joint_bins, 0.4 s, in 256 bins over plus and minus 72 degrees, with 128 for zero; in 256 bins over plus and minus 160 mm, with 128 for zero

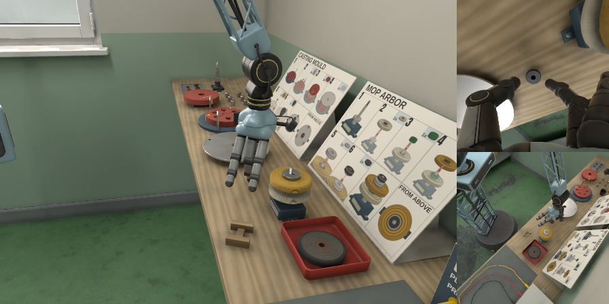R joints -9 55 -15 100 27 28 124, 724 -26 900, -1 0 -100, -85 -53 0, 49, tips 0 -37 176, 30 125 157, 0 35 178, -30 123 158. Torso joints 679. Base. Camera 137 -635 1372, 56 69 -45, 78 -62 2

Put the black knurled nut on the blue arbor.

129 131 129 127 129 125 127 67 128 132 127 128 126 130 128 121 127 128 126 130 128 128 128 128
